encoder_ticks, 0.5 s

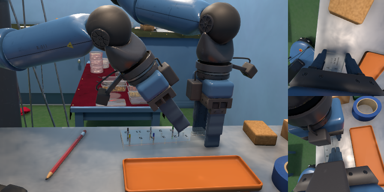R joints -10 16 90 21 -73 -34, 623 -40 51, 45 43 -79, 69 -72 0, 2. L joints -19 48 37 0 -85 -118, 656 19 15, 0 0 -100, 69 -72 0, 60. Torso joints 651. Camera 835 -508 276, -51 80 -32, 83 55 4
1930,2228,3069,2283,1214,1667,2,1834,2599,2466,2050,1079,711,60,651

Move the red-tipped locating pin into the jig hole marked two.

1933,2224,3063,2285,1221,1660,0,1834,2600,2456,2051,1086,711,50,651
